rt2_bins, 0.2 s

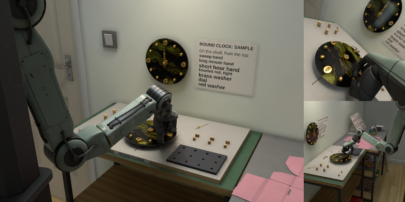R 528 -238 896, 1 0 -100, 100 -5 1, 0, tips 21 40 129, 26 65 130, 8 53 77, -13 50 69. Base. Camera -572 -467 1517, 90 22 -38, 23 -97 -2

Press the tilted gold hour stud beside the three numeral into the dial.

0 128 128 127 128 128 102 255 128 128 128 128 128 128 128 129 127 127 129 128 128 128 128
